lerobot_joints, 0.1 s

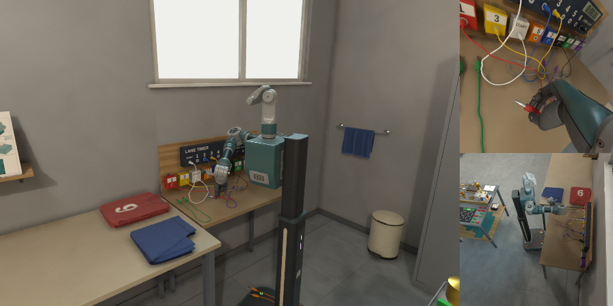R joints 92 10 -118 122 -115 101 -2, 391 0 876, 13 9 -99, 52 -86 -1, 9, tips 15 33 124, 24 57 126, 6 58 125, -10 40 58, -22 40 52. Torso joints 704. Base. Camera -601 1145 1556, 59 -76 -26, -79 -61 0
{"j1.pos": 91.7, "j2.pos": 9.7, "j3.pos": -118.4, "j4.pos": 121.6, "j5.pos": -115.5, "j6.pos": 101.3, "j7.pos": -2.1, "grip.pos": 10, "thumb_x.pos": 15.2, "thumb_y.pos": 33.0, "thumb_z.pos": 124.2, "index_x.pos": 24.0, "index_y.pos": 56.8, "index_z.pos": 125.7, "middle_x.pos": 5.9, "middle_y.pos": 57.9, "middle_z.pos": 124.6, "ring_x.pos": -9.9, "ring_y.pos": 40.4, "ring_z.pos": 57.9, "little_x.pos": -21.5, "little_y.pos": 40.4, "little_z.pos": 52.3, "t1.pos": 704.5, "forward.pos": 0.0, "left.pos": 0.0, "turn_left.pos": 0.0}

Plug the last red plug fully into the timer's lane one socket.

{"j1.pos": 97.5, "j2.pos": 13.1, "j3.pos": -115.8, "j4.pos": 126.0, "j5.pos": -113.0, "j6.pos": 100.8, "j7.pos": 2.8, "grip.pos": 0, "thumb_x.pos": 17.6, "thumb_y.pos": 53.3, "thumb_z.pos": 116.4, "index_x.pos": 21.8, "index_y.pos": 46.0, "index_z.pos": 121.5, "middle_x.pos": 5.5, "middle_y.pos": 50.1, "middle_z.pos": 120.8, "ring_x.pos": -9.9, "ring_y.pos": 41.0, "ring_z.pos": 56.6, "little_x.pos": -21.5, "little_y.pos": 41.0, "little_z.pos": 50.9, "t1.pos": 706.8, "forward.pos": 0.1, "left.pos": 0.0, "turn_left.pos": 0.0}
